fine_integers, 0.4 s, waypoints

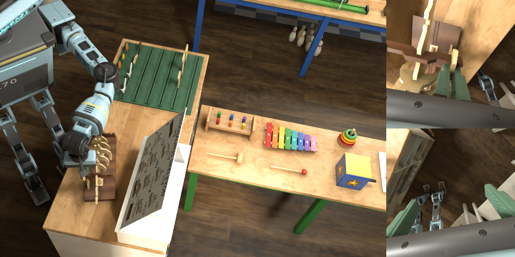R 433 -345 374, 0 0 -100, 0 -100 0, 110. L 574 30 160, 0 2 -100, -54 -84 -2, 5. Base. Camera 1369 -210 1567, -41 42 -81, 61 79 9
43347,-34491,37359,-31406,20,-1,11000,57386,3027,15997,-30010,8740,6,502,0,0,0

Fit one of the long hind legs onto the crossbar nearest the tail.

43346,-34492,37356,-31409,15,-10,11000,57374,3026,16013,-30037,8652,14,2202,-27,-20,5
